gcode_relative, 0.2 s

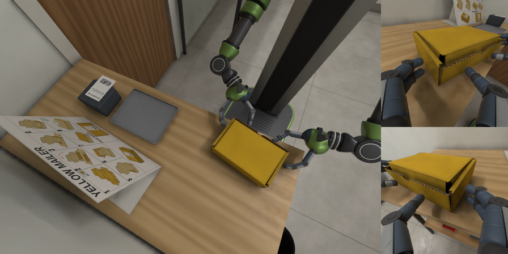R 460 -89 44, 83 44 -34, 46 -89 0, 79, tips 0 -48 146, 12 48 147, -12 48 147. L 485 103 44, 70 -63 -34, -67 -74 0, 80, tips 0 49 146, 12 -48 147, -12 -47 146. Base. Camera 789 -57 670, -32 -25 -91, -53 84 -5

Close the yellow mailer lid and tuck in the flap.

T1 G91 G1 X1.7 Y8.2 Z-0.5 A0.0 B0.0 C0.0 S79.3
T2 G91 G1 X-1.3 Y-6.8 Z-0.4 A0.0 B0.0 C0.0 S79.7
